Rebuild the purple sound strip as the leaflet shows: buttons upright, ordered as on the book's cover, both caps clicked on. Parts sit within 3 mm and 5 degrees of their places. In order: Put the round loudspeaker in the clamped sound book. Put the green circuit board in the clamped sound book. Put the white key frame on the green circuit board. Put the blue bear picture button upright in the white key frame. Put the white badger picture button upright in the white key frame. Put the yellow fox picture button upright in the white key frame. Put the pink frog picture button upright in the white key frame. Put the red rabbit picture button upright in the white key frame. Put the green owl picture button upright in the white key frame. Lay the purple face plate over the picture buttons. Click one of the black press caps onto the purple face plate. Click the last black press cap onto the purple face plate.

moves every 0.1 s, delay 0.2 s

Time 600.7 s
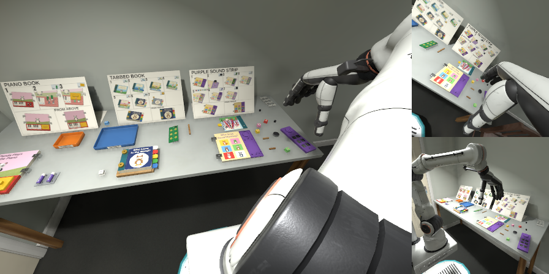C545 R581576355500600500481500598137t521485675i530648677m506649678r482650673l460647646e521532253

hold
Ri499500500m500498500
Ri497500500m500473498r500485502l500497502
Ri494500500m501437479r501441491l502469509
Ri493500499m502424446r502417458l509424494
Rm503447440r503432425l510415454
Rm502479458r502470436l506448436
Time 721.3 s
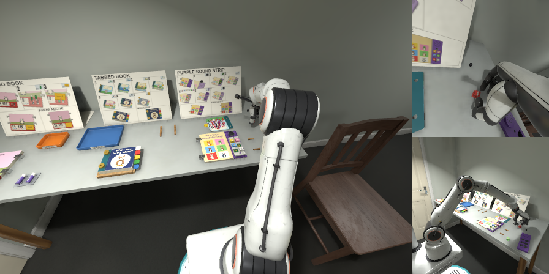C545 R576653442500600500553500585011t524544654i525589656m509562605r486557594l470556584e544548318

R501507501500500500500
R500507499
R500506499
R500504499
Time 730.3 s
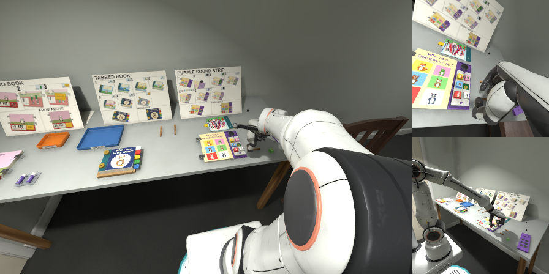C545 R555642382496600501524500597011t524544655i524590657m509562605r486557593l469556584e532531259

R512500499499510499500
R512499499500510498500
R512499500500511498500
R512500500499511499500
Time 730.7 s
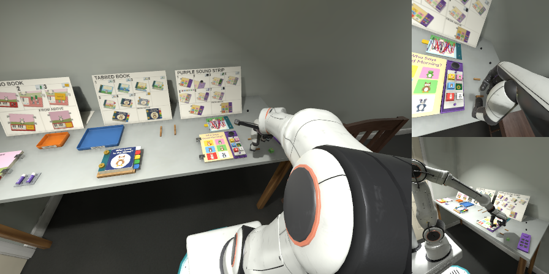C545 R561642382496600501538500593011t524544655i524590657m509562605r486557594l470555584e532531260

R514501500499512499500
R515501500500513498500
R516501500499515498500
R518501500499516499500
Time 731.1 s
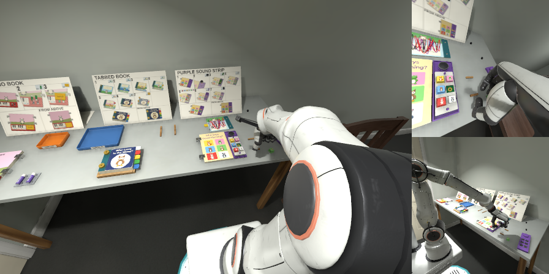C545 R566642382497600501553500585011t524544655i524590657m509562605r486557594l470555584e532531261

R522503500499518499500
R526506500499521498500
R527511500499523498500
R528516500499523498500
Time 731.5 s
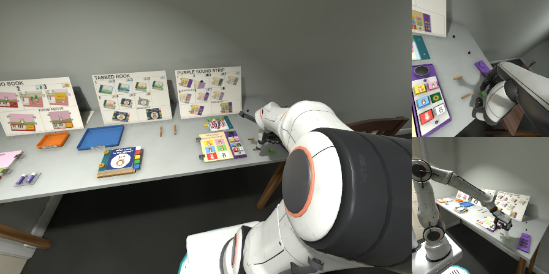C545 R574643382498600501572500569011t524544655i524590657m509562605r486557594l470555584e534531266

R521521500499519499500
R512521500499514499500
R505514500499508499500
hold
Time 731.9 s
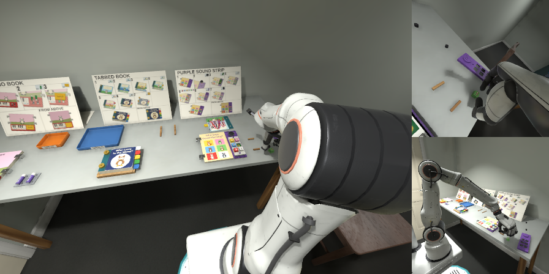C545 R585648382499600501589500546011t524544655i524590657m509562605r486557594l470555584e536531277

hold
R500500499500500499500
hold
hold
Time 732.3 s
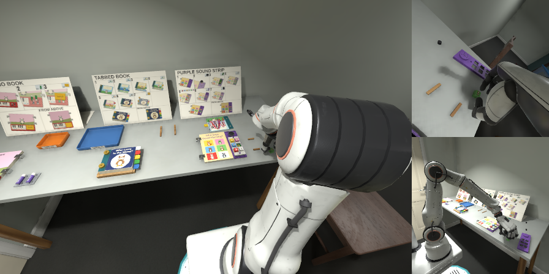C545 R587653382500600500593500537011t524544655i524590657m509562605r486557594l470555584e537532281

R504501500
R508502502
R506504502
R502506501
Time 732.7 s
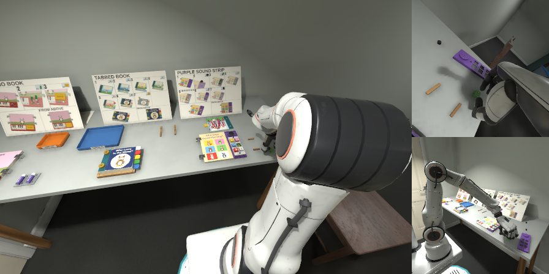C545 R587653382501600500593500537011t524544655i524590657m509562605r486557594l470555584e538532282

R500507499
R500507499
hold
hold
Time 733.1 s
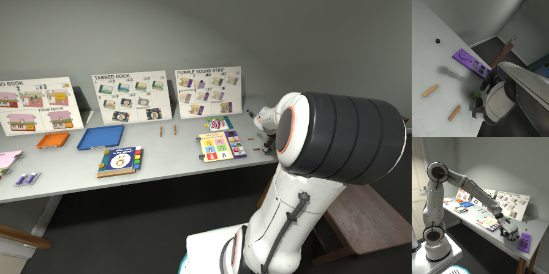C545 R589655383500600500593500537011t524544655i524590657m509562605r486557594l470555584e538533284

R499500499
Rt500505500i501494500
hold
R500499500i501494499
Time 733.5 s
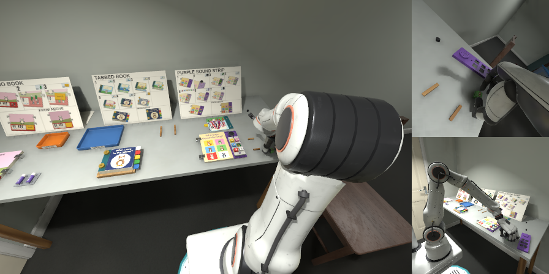C545 R589657383500600500593500537011t524544655i524590657m509562605r486557594l470555584e539533285

Rt500503499i501494499
Rt500500498i500497498r500500499
Rt501503497i501495497m500500496r500500496l500501497
Rt501504498l501500496
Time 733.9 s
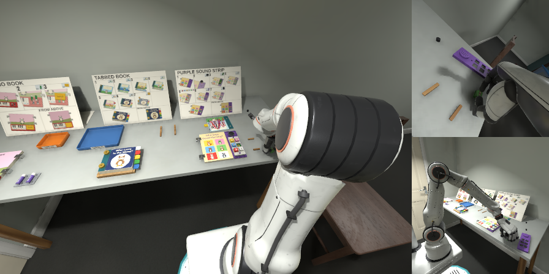C545 R589657383501600500593500537005t524548655i525585657m509562605r486557594l470555584e539533285

Rm500500495r500500496l501501496
Rt501507498i501494498m500500495r500500496l501501496
Rr500501496
Rt501508497i501493497m500500496r500501496l500501497
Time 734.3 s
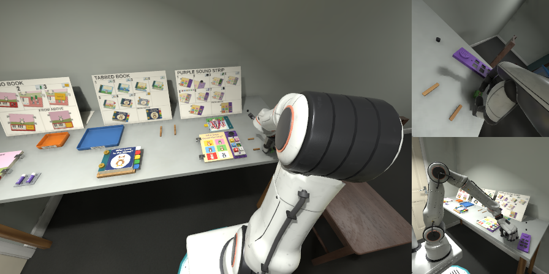C545 R589657383500600500593500537004t525547654i526583656m509562601r486557590l470556581e539533285

Rm500500496r500501496l500501497
Rm500500496r500501496l500501497
R500495499500501500500m500500496r500501496l500501497
R500485499500503500500
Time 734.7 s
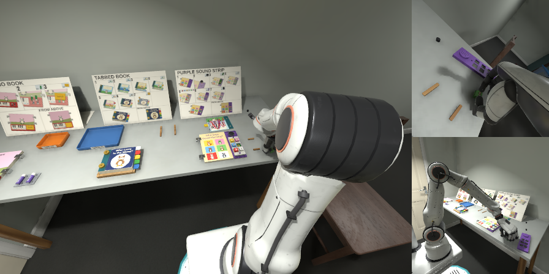C545 R589657383500600500593500537004t525548654i526583657m509562596r486558585l470558577e539533285

R497476500503508499500m500501497r499502498l500501498
R493472500507514498500
R490476499510517497500
R489483499511516497500m500501499r500501499
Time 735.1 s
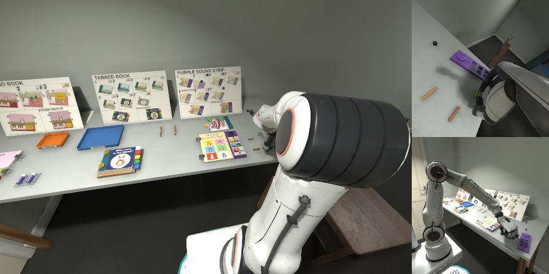C545 R588651383501600502595499531004t525548654i526583657m509562591r486559581l469559573e537532282

R488488499511514497500
R488491499512512498500
R488494499513512499500
R488495499513512499500
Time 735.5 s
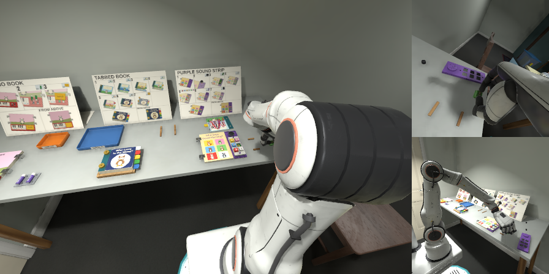C545 R584643383508598517599491507005t525548654i526583657m509564589r486561580l469559572e535531277

R487496499514512500500
R485496499514513502500
R484497500513515505500
R481497501512517508500
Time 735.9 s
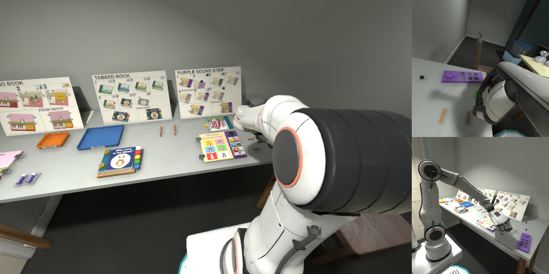C545 R579640384514593535599490487005t525548654i526583657m509564589r486561580l469559572e534531274

R479498502509519511500
R478499503506520513500
R479499504503520515500
R479499505501519516500
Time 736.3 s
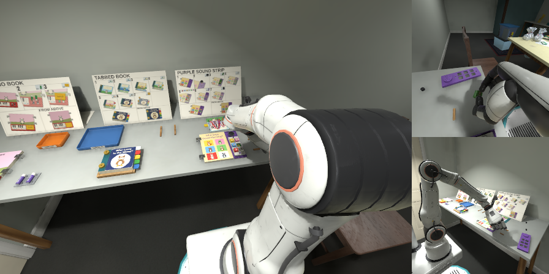C545 R571638385516586548592504461005t525548654i526583657m509564589r486561580l469559572e533531275

R480500505497519515500
R482501505492517514500
R484501506488515514500
R486501507487513512500
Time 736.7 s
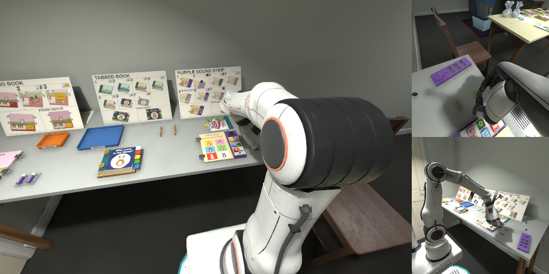C545 R563638386513587547576522439005t525548654i526583657m509564589r486561580l469559572e533532283

R486502506487512510500
R487503506487512508500
R487504506487513507500
R487505505487513506500
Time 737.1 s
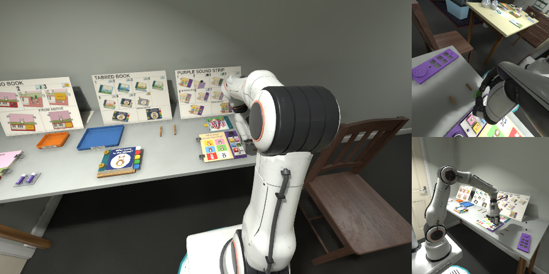C545 R555639388506596527553520418005t525548654i526583657m509564589r486561580l469559572e533537298

R485509505488514505500
R483516506490517504500
R486521505492516503500
R493523502496510502500
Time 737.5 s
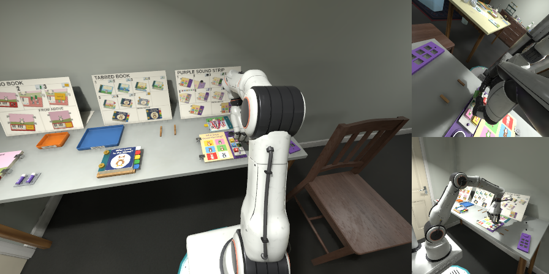C545 R549641389502600508534506406005t525548654i526583657m509564589r486561580l469559572e533546315

R498517499499505502500
R500508499
hold
hold
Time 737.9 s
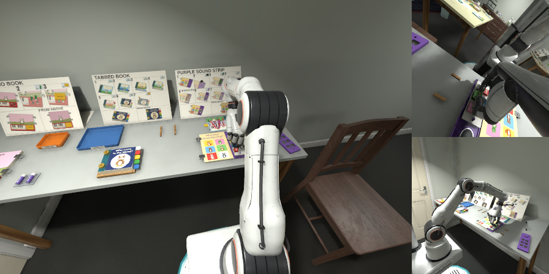C545 R544650389501600499517499401005t525548654i526583657m509564589r486561580l469559572e534553324

hold
R500500500503500501500
R499501501505501501500
R499500501
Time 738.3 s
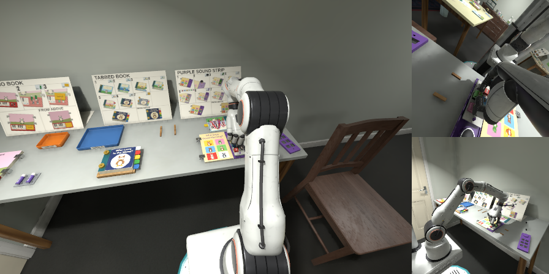C545 R545651390500600500517500401005t525548654i526583657m509564589r486561580l469559572e534553324

hold
hold
hold
R500500498501501500500
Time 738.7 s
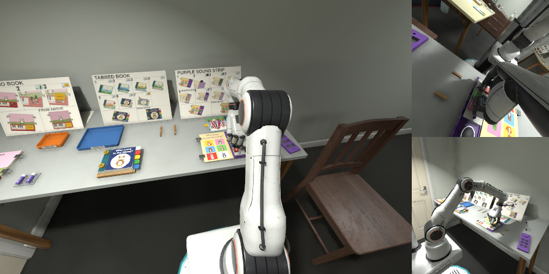C545 R544651391499600504516504401005t525548654i526583657m509564589r486561580l469559572e534552323

R500500498502501501500
R501501498
R501502499
hold
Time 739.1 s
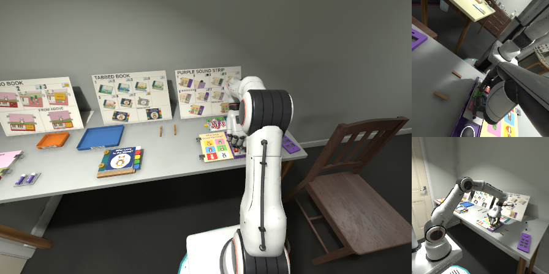C545 R544651390498600505515506401005t525548654i526583657m509564589r486561580l469559572e534551322

hold
R500501499
hold
hold
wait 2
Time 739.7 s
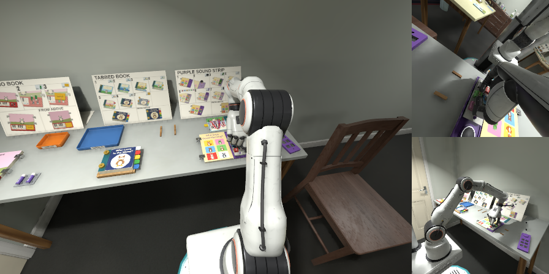C545 R544652390498600505515505401005t525548654i526583656m509564589r486561580l469559572e534551322

Rt500504498i500496498
Rt500501500i500499500
Rt500499500i500501500
Rt500498500i500502500
hold
Rt500499500
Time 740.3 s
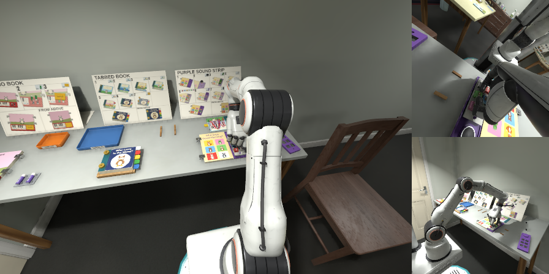C545 R544652390498600505515505401006t525547655i526583656m509564589r486561580l469559572e534551322

Rt500501500i500502501
Rt500501500i500502501
Ri500503501
hold
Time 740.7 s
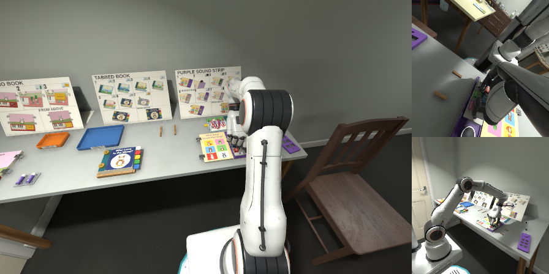C545 R544652390498600505515505401007t525546655i526584656m509564589r486561580l469559572e534551322

hold
hold
R500489499i499502502r501500500l499500500
R500477499
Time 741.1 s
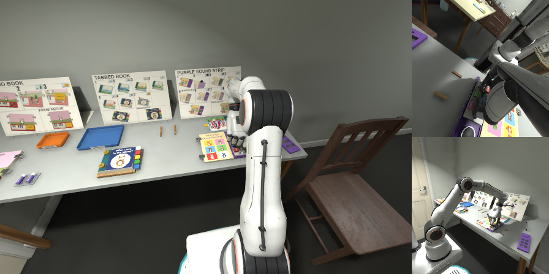C545 R544652390498600505515505401007t525546655i526585656m509564589r486561580l469559572e534551322

R500468499i500501500m500499505r500499502l500498503
R501468499i500500499m500499508r500495505l501498504
R501480500m500499508r499498508l502497508
R500493500m500500509r499499506l501499504
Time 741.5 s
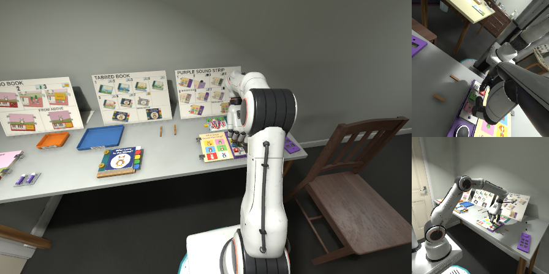C545 R544644390498600506515506401008t525546655i525587657m509563590r487560580l468559573e534549320

Rm500500503r500500504l501500502
R500499499m500500503r500500503l501500502
Rm500500503r500500503
Rm500499505r500500503l500500502
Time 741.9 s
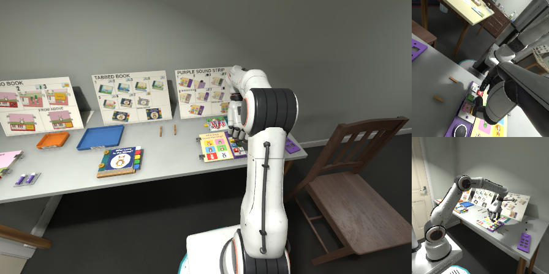C545 R544639390498600505515506401007t525546655i525587657m509562600r486557589l469557579e534548319

R501499499m500500503r500500503l500500503
Rm500500502r500500503
hold
Rl501499501
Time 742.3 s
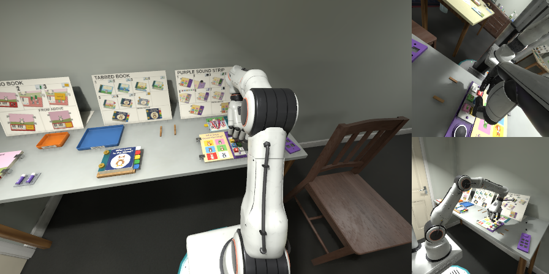C545 R544639390498600505515506401007t525546655i525587657m509562605r486557593l469556583e534548319

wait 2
Rt500499502i499502503m499500501
Rt500491510i498514514m499501516
Rt499469521i500535521m498513544
Rt500452520i505550516m498554565
Rt500452509i509542505m498581552
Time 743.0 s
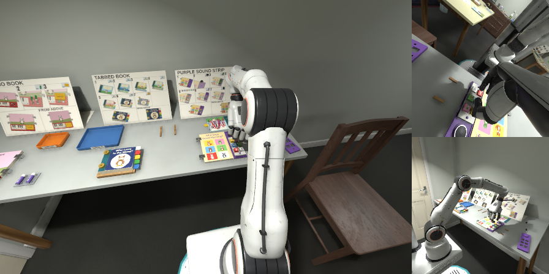C545 R544639390498600505515506401012t525544658i524592663m509561610r486557594l470555585e534548319

Rt497470499i508522498m502569524
Rt497487497i505507498m503532502
Ri502503499m502511499
hold
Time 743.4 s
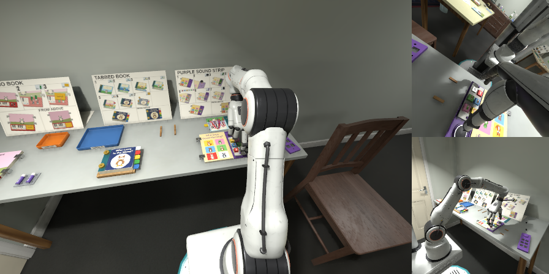C545 R544639390498600505515506401137t523486676i532646678m508643679r486557594l470555585e534548319

Rt500499500
R507496500501497499500t500506501i500495500m500492500
R518491503503490499500t500512501i500489500m500488500
R524489504506486498500t500515501i500491500m500488500
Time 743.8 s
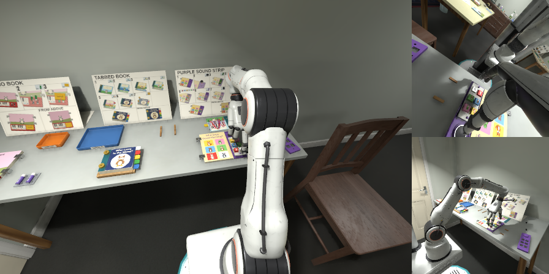C545 R544639390498600505515506401137t521485675i533647678m509649678r486557594l470555585e534548319

R524493504509486497500i500495498m500489500
R520496502511487496500i500494499m500488500
R517497501512488495500t500500498i500490500m500488500
R514498501513490494500t499501498i500488500m500488500
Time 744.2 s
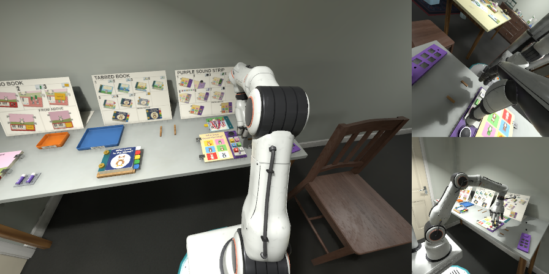C545 R554636393499599515535515407110t522502680i533634678m509632678r486557594l470555585e535545313

R513499501513490493500t500508500i500488500m500495500
R513499500513490492500t500511500i500496500m500495500
R513499499513490492500t500511500i500495500m500497500
R513499500513490491500t500499500i500499500m500499500
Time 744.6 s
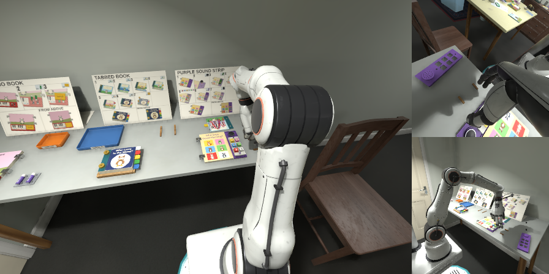C545 R561635395504594534551527418092t521506677i533619678m509620678r486557594l470555585e535538301

R514500500513490489500t500502500i500495500m500497500r500500498l500500499
R516501501513489486500i500499500m500499500r500500499l500501500
R519501502511487484500t500504500r499500500l500500501
R521500503507485483500t500504500r500500501l500500501
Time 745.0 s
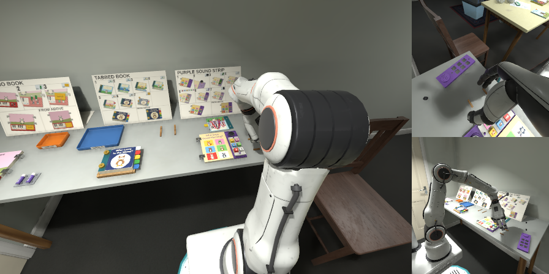C545 R567635397510585552567533434084t521511677i533616678m509616678r486557593l470555584e534534288

R522500505501484483500i500499500m500499500
R524500506497484482500t500507499i500496499m500496499r500501497l501500497
R526500507495484482500t500501500i501500500m501500500r500501500l501500500
R525499507493485484500m500502500r500500501
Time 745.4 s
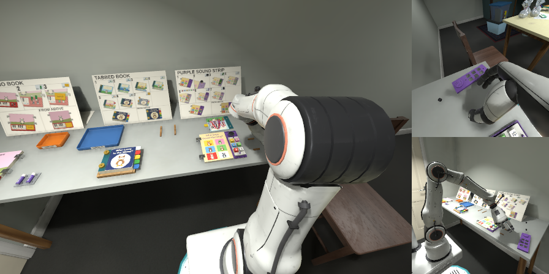C545 R577635400516578561587518454079t521516677i533615678m509616678r486557594l470555585e534532282

R523499507489486486500t500498500
R520499507488488491500i500501500m500501500
R517499507487490494500
R515500506487491497500
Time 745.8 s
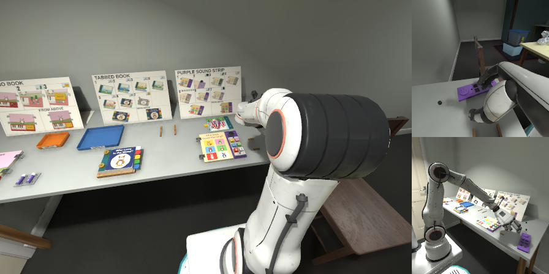C545 R586635402519581556596496473078t521517677i534616678m509616678r486557594l470555585e535533284

R513499505487492498500
R513499504488492499500
R512500505488493500500
R512500505489493501500
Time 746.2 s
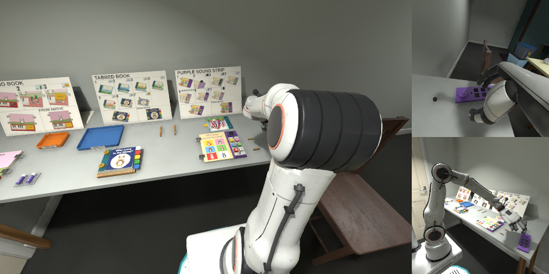C545 R593635404516591539599487491079t521517676i534616678m509616678r486557594l470555585e537534288

R511500505489492501500
R512501504489492501500
R512501505490492502500
R513502505490492503500
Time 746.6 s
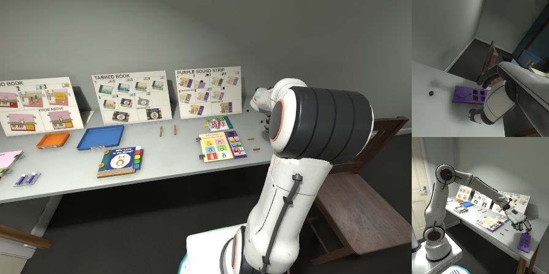C545 R598636406510596524599488505079t521517676i534616678m509616678r486557594l470555585e539535292

R513503505490491503500
R515506505491490502500
R516510505492489502500
R515514505493488502500
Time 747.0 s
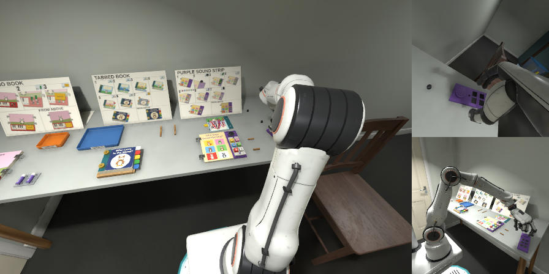C545 R603638408504600509598494519079t521517676i534616678m509616678r486557594l470555585e543537298

R511517503496489502500
R506514501499492501500
R502507499
hold
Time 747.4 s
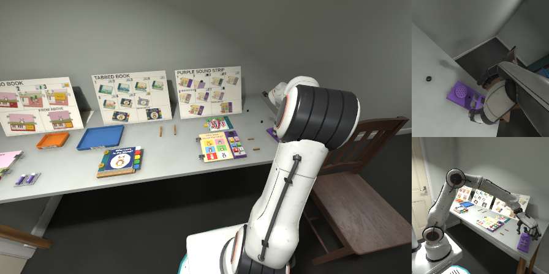C545 R609645409500600500593500535079t521517676i534616678m509616678r486557594l470555585e547540303

hold
hold
hold
hold
R499499500
